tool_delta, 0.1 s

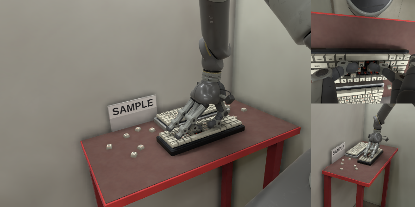R 139 406 727, -12 99 -4, -90 -12 -43, 26, tips 0 -24 154, 30 125 157, 0 25 160, -30 122 159. Camera 443, -3 38 92, 100 8 0

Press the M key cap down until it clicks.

R501504501496502499508t500492509i500500500m500500500r500503497
